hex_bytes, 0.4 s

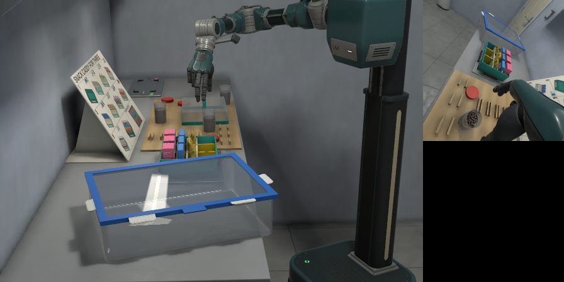R -29 500 1908, 0 100 1, -24 1 -97, 96, tips 15 -12 123, 24 106 124, 6 106 125, -10 40 66, -21 39 60. Base. Camera 644, -1 33 94, 100 2 0

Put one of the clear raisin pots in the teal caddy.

7F97FF8038008008000008008008008008008008008008008008008008008008008EAB7A660
